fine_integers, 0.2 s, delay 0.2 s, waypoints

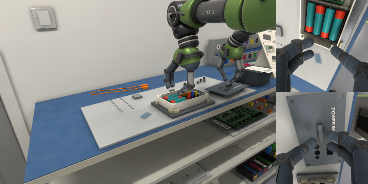R 354 -110 68, -6 -1 -100, -99 -10 6, 17, tips 0 -18 145, 12 16 146, -12 16 146. L 335 208 101, 34 11 -94, -93 -10 -35, 29, tips 0 24 145, 12 -23 146, -12 -22 146. Base. Camera -104 566 308, 84 -41 -36, -46 -89 -7
35400,-10979,6830,23012,-20756,-571,1701,0,-1776,14511,1152,1633,14619,-1151,1638,14626,33518,20762,10132,-21125,18646,-2597,2920,0,2408,14524,1151,-2266,14625,-1152,-2177,14611,0,0,0

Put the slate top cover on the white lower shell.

35464,-11021,6803,22973,-20809,-545,1627,0,-1785,14508,1151,1646,14614,-1152,1593,14619,32044,30274,10294,-13176,25947,-186,3389,0,2594,14532,1152,-2483,14622,-1152,-2456,14619,6,-24,1
